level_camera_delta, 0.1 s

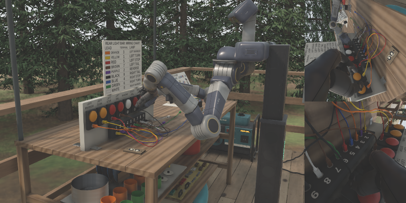R -78 422 1813, -63 59 50, -44 26 -86, 1, tips 16 35 124, 16 58 125, 7 45 63, -10 43 56, -22 42 51. L -53 270 1258, -63 71 33, -46 0 -89, 13, tips 15 -27 124, 15 -67 126, 6 -44 74, -10 -41 66, -21 -39 59. Base. Camera 556, 0 20 98, 100 0 0

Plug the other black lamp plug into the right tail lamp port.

R496500502500500500499t502511497i502489496m500500500r500499500l500500500 L500500500500500500499t500500499i500500500m500500500r500500499l501501499 B500500500
